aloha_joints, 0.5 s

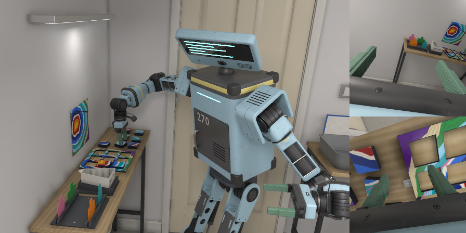R joints 28 85 -36 109 85 -78 59, 315 -481 80, -9 7 -99, 60 80 0, 71. L joints -24 27 68 111 128 -83 117, 230 506 258, 77 -63 -7, -63 -78 5, 110. Torso joints 507. Base. Camera 918 1077 782, -49 -82 -31, -87 50 5
[-0.413, 0.479, 1.187, 1.935, 2.242, -1.448, 2.048, 1.00, 0.488, 1.486, -0.628, 1.904, 1.486, -1.360, 1.023, 0.64, 0.507, 0.000, 0.000, 0.000]

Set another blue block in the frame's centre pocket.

[-0.413, 0.480, 1.184, 1.934, 2.239, -1.448, 2.048, 1.00, 0.399, 1.816, -0.921, 1.993, 1.529, -0.857, 0.972, 0.64, 0.508, 0.000, 0.000, 0.000]
